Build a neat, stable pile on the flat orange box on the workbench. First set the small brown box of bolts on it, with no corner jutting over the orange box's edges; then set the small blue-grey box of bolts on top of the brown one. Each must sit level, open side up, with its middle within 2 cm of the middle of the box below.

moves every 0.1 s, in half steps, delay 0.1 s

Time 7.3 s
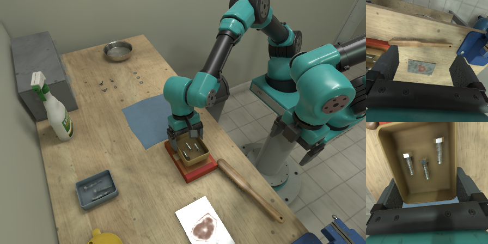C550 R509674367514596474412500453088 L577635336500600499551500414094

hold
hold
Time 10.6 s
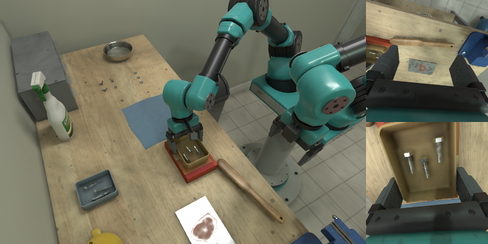C550 R509675367514596474413500451093 L575635336495600503554505416094

R490450520 L448502508523478528500
R484438530 L432502507526472535500
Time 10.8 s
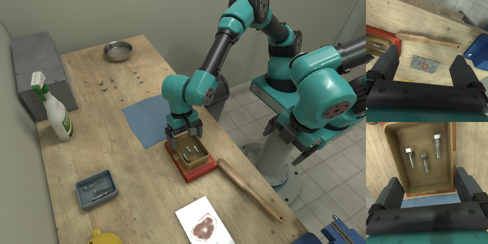C550 R508670369514596474413500451093 L569635337484598510560518422094

R472442546 L423502507527468536500
R460454565 L420502505532466536500
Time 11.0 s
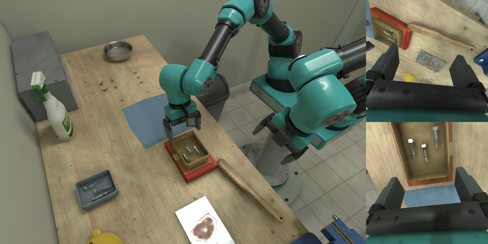C550 R505663373514596474413500451093 L561636338469593517565534432094

R453470579 L418504504533464534500
R451482583 L416506502532462532500
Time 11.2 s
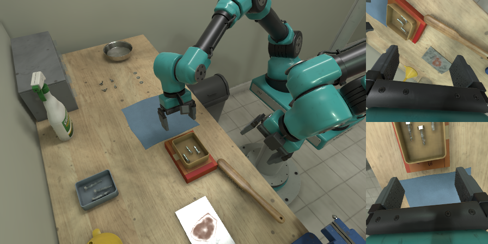C550 R500659382514596474413500451093 L552636338455586524568550447094

R451490580 L414508503533460530500
R456494572 L414512503534460528500
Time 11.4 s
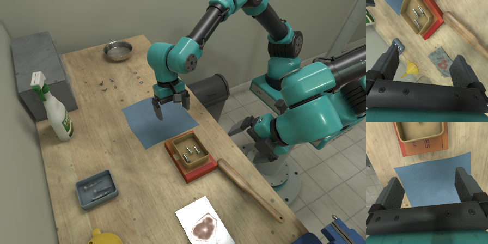C550 R494658391514596474413500451093 L542637339442577526568564464094

R465498556 L413514500534460525500
R477500537 L411516499535458524500
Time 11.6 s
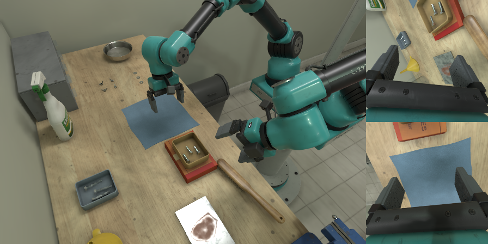C550 R490658398514596474413500451093 L533638339431568525566573483094

R490500520 L411518499536456522500
R498500508 L415518501535456519500
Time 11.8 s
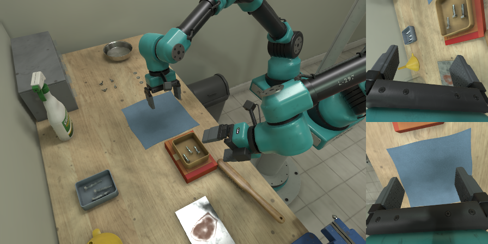C550 R489657400514596474413500451093 L523640338422558522561579504094

L413522500536456518500
L414524499536458515500
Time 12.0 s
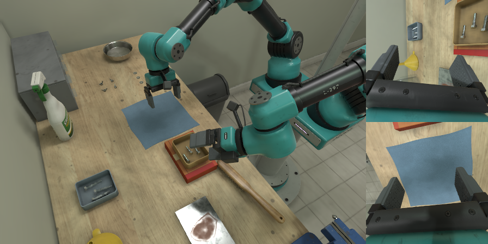C550 R489658400514596474413500451093 L514642338415551516553581525094

L412526498537456513500
L417526498535456512500
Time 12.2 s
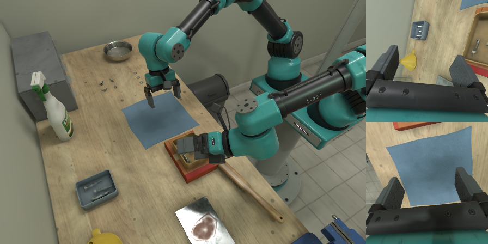C550 R489658400514596474413500451093 L504645338411545508543579544094

L417530498536454510500
L418532496536454510500
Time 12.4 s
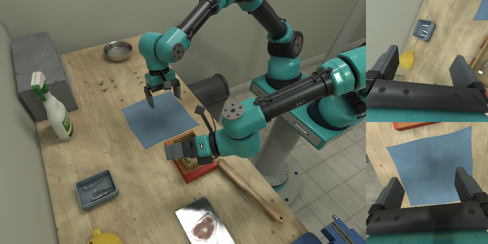C550 R489658400514596474413500451093 L495649338409541498531573561094

L419534497537456509500
L420536496539456510500
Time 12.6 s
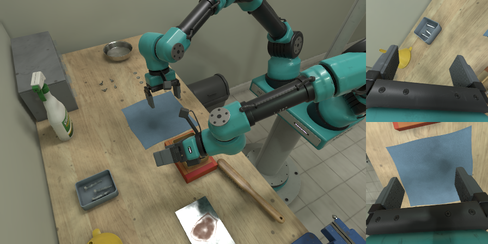C550 R489658400514596474413500451093 L486653337409539488517564575094

L422536497537456509500
L423538495538456507500
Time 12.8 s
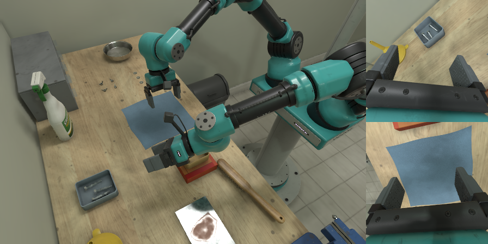C550 R489658400514596474413500451093 L478657336410538478502553585094

L427540497540458508500
L432542496542458507500
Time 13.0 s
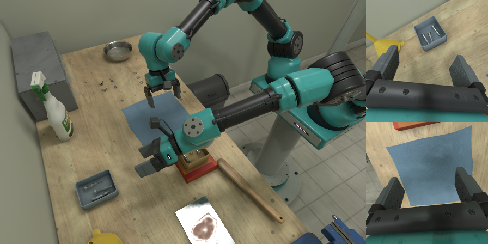C550 R489658400514596474413500451093 L470661336414540469486539591094

L440540498541460506500
L448540501538466507500
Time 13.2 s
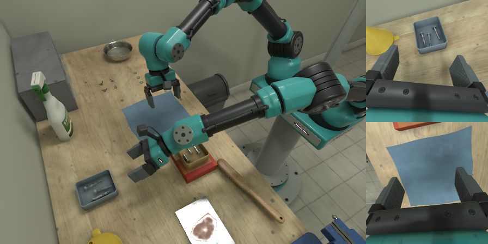C550 R489658400514596474413500451093 L464666336418544463471524593094

L457536504532472506500
L466530505527476505500
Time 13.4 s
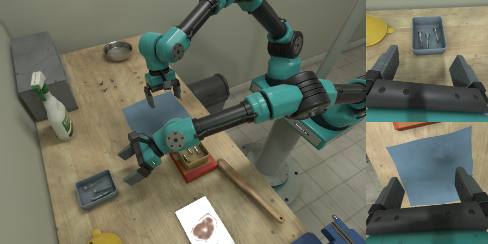C550 R489658400514596474413500451093 L459670336422547460460511591094

L479520504520484505500
L487514502512490503500
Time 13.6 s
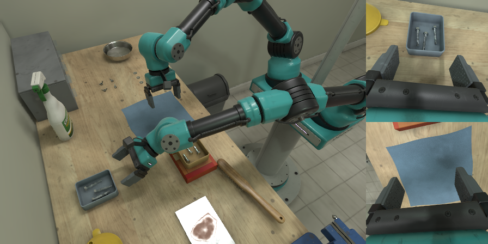C550 R489658400514596474413500451093 L456672336423549459454503589094

L493506500506494501500
L496502502
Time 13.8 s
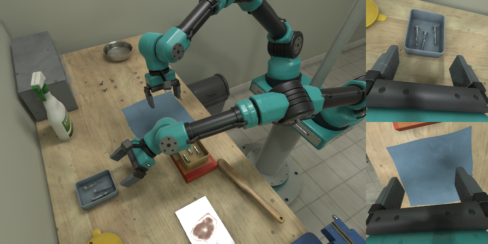C550 R489658400514596474413500451093 L455673337424550458451500587094

hold
L500500500
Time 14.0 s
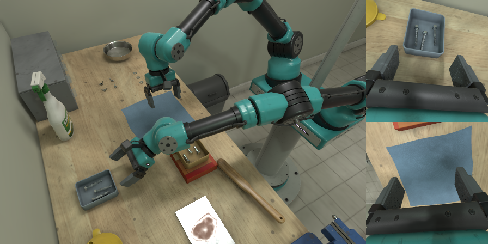C550 R489658400514596474413500451093 L455673337424550458451500587094

hold
L499502497
L498508496
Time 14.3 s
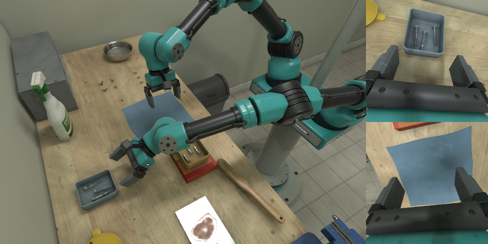C550 R489658400514596474413500451093 L455673336424550458451500587094

L494516491
L488524485
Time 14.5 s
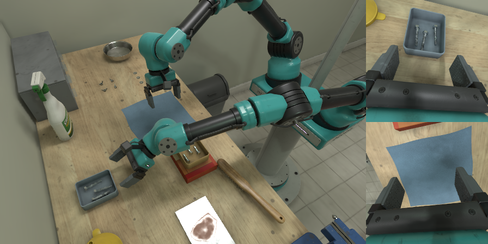C550 R489658400514596474413500451093 L455675336424550458452500587094

L481530481
L475532480
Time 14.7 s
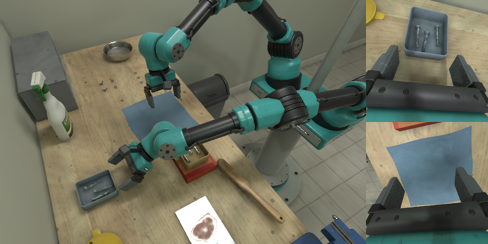C550 R489658400514596474413500451093 L452679333424550458451500587094

L474524482
L480512487
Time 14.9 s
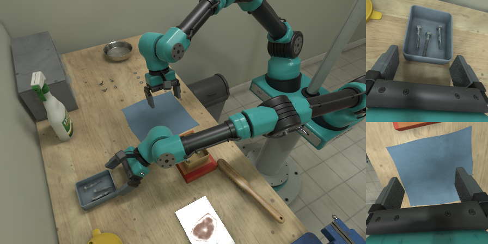C550 R489658400514596474413500451093 L450681332424550458452500587094

L485506493
L493502496
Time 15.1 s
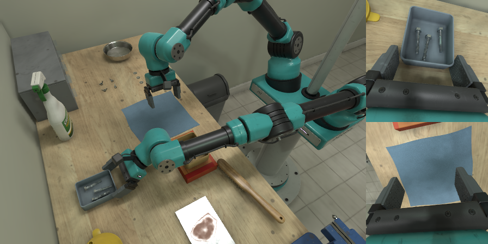C550 R489658400514596474413500451093 L448682331424550458452500588094

L497500498
hold
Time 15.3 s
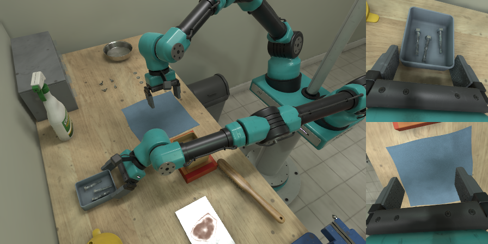C550 R489658400514596474413500451093 L448681331424550458452500588094

hold
hold
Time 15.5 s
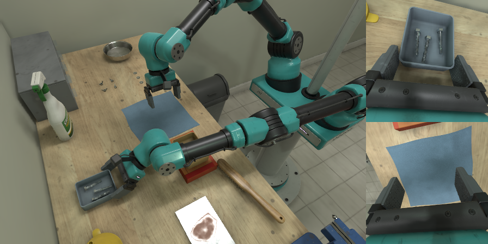C550 R489658400514596474413500451093 L448682331424550458452500588094

hold
L500500500500500500497
hold
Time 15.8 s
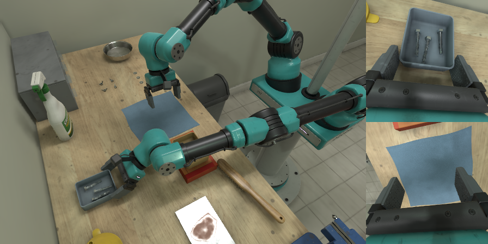C550 R489658400514596474413500451093 L448682331424550458452500587094

L500500500500500500497
hold
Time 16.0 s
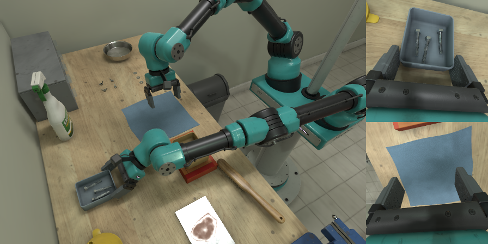C550 R489658400514596474413500451093 L448682331424550458452500588090

L500500500500500500497
hold
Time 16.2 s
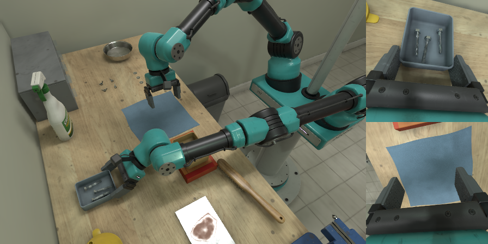C550 R489658400514596474413500451093 L448682331424550458452500588089

hold
L503496499
